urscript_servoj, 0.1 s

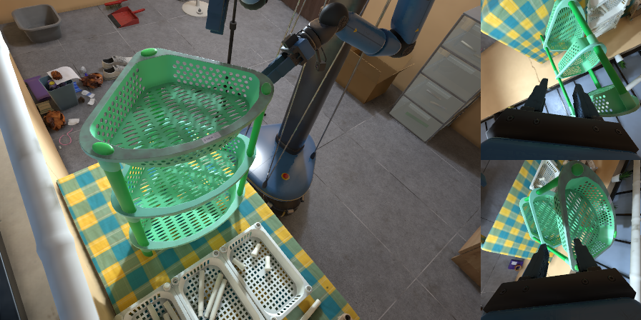R joints -24 35 111 8 -110 83, 595 42 579, 48 35 -80, 65 47 60, 50. L joints -24 -24 139 -12 -62 -24, 435 105 417, 81 -15 -57, 49 71 51, 50. Torso joints 826. Base. Camera 999 475 922, -48 -35 -81, -71 69 13
servoj([-0.4116, 0.6109, 1.9435, 0.1433, -1.9251, 1.4426]) # right
rq_move(119) # right
servoj([-0.4159, -0.4109, 2.4228, -0.2169, -1.0755, -0.4256]) # left
rq_move(119) # left
set_torso([0.826])
set_base([0.000, 0.000, 0.0000])

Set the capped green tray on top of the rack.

halt
